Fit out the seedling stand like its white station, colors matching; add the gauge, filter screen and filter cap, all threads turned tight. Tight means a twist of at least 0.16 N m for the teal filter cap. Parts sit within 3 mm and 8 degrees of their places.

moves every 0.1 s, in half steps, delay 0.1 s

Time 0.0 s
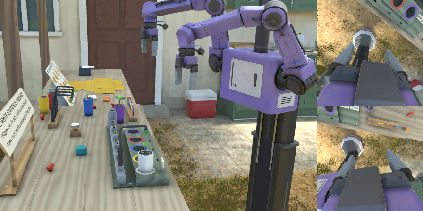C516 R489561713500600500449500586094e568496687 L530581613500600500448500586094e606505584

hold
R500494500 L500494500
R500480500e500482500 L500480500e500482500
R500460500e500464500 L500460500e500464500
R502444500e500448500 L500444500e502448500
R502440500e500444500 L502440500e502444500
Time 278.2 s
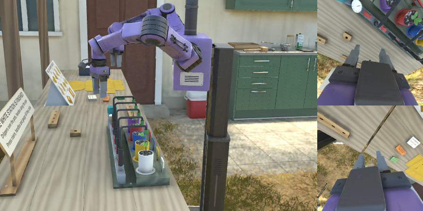C516 R436592787500600500417500556038e514510804 L436596625499600501567501425060e499520571

L489486429500424498500
L489486429500424500500
L486488427500424500500
L486488427498422500500
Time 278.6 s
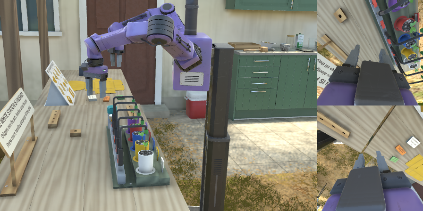C516 R436592787500600500417500556038e514510804 L435594614500600500592501461060e504519569

L489490429500424500500e521498492
L490490433500426500500e519498492
L491492441500436500500e515500493
L491494451498448500500e510496498
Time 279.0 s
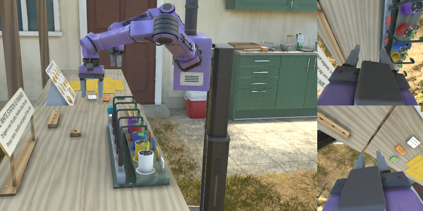C516 R436592787500600500417500556038e514510804 L432592601499600501600500508060e508518568

L494496467498464500500
L497498482
hold
L500500498500498500500
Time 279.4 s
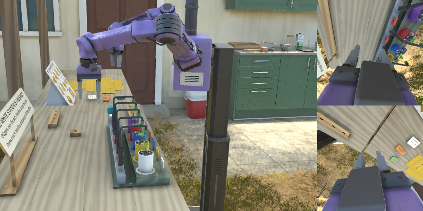C516 R436592787500600500417500556038e514510804 L432592597499600500597501524060e509518568

hold
hold
hold
hold
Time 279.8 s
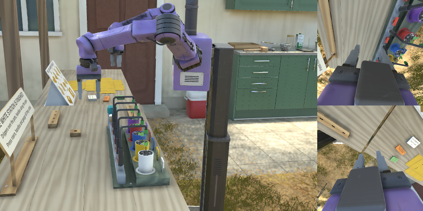C516 R436592787500600500417500556038e514510804 L432592596499600500597501524060e509518567

hold
hold
hold
hold
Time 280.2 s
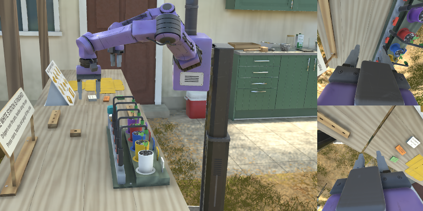C516 R436592787500600500417500556038e514510804 L432592597499600500597501524060e509518567

done
